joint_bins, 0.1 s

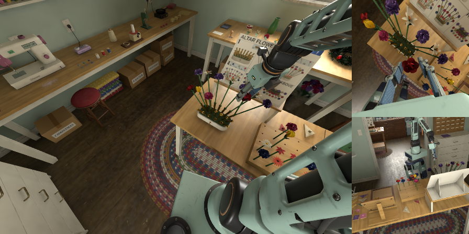R joints 9 3 6 119 3 42 -42, 472 -10 366, 27 3 -96, 58 -80 14, 51. Torso joints 443. Base. Camera -13 158 787, 54 18 -82, 32 -95 0

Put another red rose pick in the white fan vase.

120 131 133 126 120 124 143 78 128 128 128 128
